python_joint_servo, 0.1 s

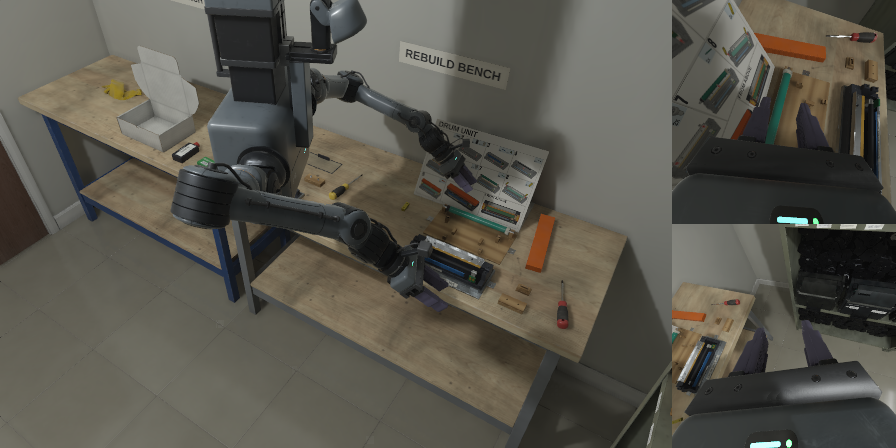R joints 3 128 -12 137 -23 -19 -42, 482 -379 423, 77 0 -64, 1 -100 0, 49. L joints 26 64 -43 98 -27 -18 -107, 594 360 168, 71 -23 -67, -30 -95 0, 38. Torso joints 578. Base. Camera 402 -1153 1316, -14 73 -67, 99 17 -2
right.servo_j([0.046, 2.232, -0.203, 2.394, -0.407, -0.328, -0.731])
right.gripper.move(0.049)
left.servo_j([0.455, 1.115, -0.753, 1.711, -0.474, -0.322, -1.875])
left.gripper.move(0.038)
torso.move(0.578)
base.move(0.000, 0.000, 0.000)

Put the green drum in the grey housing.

right.servo_j([0.047, 2.231, -0.203, 2.393, -0.406, -0.326, -0.732])
left.servo_j([0.489, 0.998, -0.807, 1.521, -0.441, -0.238, -2.021])
